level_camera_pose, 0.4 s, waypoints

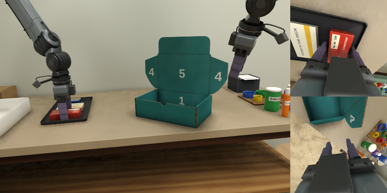R 289 128 715, -11 94 31, 53 -21 82, 50. L -325 298 833, 0 100 0, 14 0 -99, 74. Base. Camera 317, -1 28 96, 100 4 0
R572532429489594531553479582050 L419574458500600500514500401074 B500500500

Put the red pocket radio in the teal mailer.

L419575458500600500514500401052
